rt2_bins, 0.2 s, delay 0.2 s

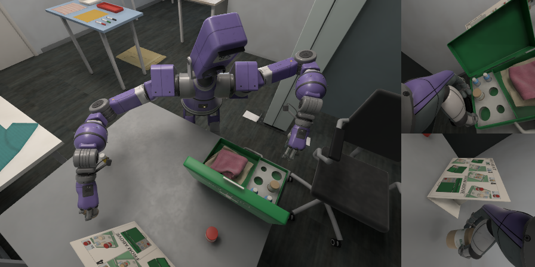R 590 -478 887, 22 -45 -87, 90 44 0, 37, tips 16 18 124, 24 71 125, 6 71 126, -10 42 56. L 384 362 948, 0 0 -100, -94 34 0, 45, tips 15 -17 124, 24 -76 125, 7 -77 125, -10 -40 66. Base. Camera 810 -51 1648, -61 3 -79, 4 100 1

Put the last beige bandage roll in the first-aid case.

0 104 154 145 126 127 155 195 128 128 128 128 128 128 128 128 128 128 128 128 128 128 128 128 128 128 135 128 128 128 128 128 128 128 128 128 128 128 128 128 128 128
